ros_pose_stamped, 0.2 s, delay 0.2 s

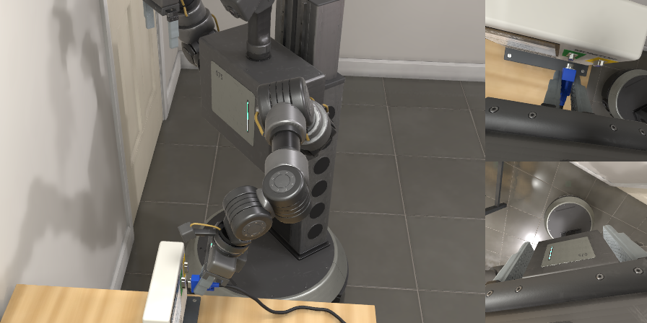R 315 -38 318, 0 0 -100, 0 -100 0, 110. L 561 551 110, 32 -25 -91, -61 -79 0, 15. Base. Camera 1019 1368 1133, -44 -66 -61, -83 55 1
right_pose: {position: {x: 0.3147, y: -0.0375, z: 0.3181}, orientation: {x: -1.000, y: 0.000, z: 0.000, w: 0.000}}
right_gripper: {position: 0.1100}
left_pose: {position: {x: 0.5608, y: 0.5513, z: 0.1102}, orientation: {x: 0.925, y: -0.315, z: 0.199, w: 0.068}}
left_gripper: {position: 0.0150}
base: {forward: 0.0000, left: 0.0000, turn_left: 0.000}

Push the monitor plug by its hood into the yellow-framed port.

right_pose: {position: {x: 0.3143, y: -0.0371, z: 0.3182}, orientation: {x: -1.000, y: 0.000, z: 0.000, w: 0.000}}
left_pose: {position: {x: 0.5519, y: 0.5445, z: 0.1107}, orientation: {x: 0.925, y: -0.315, z: 0.199, w: 0.068}}
left_gripper: {position: 0.0000}
base: {forward: -0.0001, left: 0.0000, turn_left: 0.000}
